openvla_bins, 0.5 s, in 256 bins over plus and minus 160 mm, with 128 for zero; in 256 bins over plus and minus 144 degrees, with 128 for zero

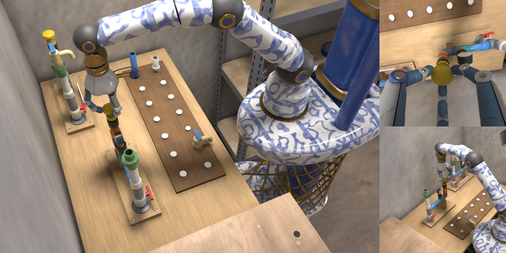R -234 -55 1091, 2 62 78, -28 76 -59, 35, tips 0 -27 146, 23 12 146, -21 12 145. Base. Camera 1091, 0 -63 -78

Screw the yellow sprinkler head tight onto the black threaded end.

128 127 129 128 162 169 36 128 127 128 128 128 128 127 127 129 128 128 128
